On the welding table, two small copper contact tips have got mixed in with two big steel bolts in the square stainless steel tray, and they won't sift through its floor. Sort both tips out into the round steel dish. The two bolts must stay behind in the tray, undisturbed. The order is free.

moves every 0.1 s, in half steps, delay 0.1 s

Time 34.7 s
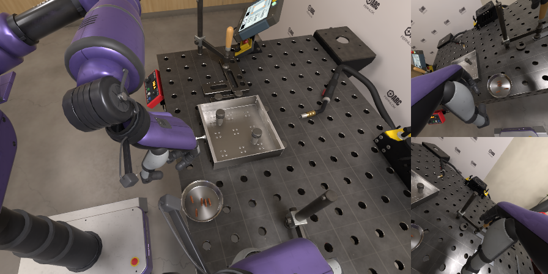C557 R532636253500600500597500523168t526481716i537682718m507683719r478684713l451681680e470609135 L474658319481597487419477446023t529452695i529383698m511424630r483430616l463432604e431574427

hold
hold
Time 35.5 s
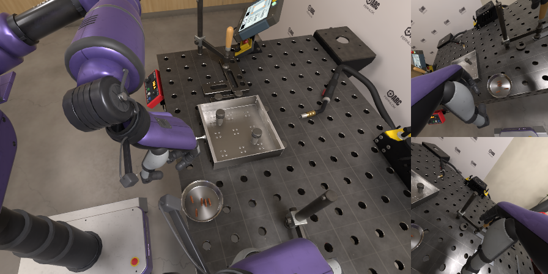C557 R532636253500600500597500523168t526481716i537682718m507683719r478684713l451681680e470609135 L474658319481597487419477446023t529452695i529383698m511424630r483430616l463432604e431574427

hold
hold
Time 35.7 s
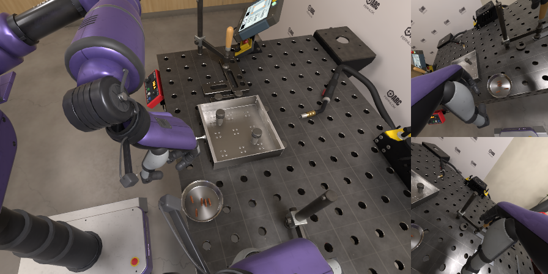C557 R532636253500600500597500523168t526481716i537682718m507683719r478684713l451681680e470609135 L474658319481597487419477446023t529452695i529383698m511424630r483430616l463432604e431574427

done
